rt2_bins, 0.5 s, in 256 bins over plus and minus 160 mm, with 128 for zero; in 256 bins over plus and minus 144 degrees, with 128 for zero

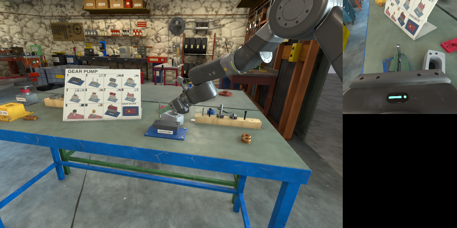R 542 631 100, 9 85 -53, 100 -10 0, 7. Base. Camera -157 395 367, 90 25 -36, 27 -96 2

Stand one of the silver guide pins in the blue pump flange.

0 126 131 111 129 128 128 255 128 128 128
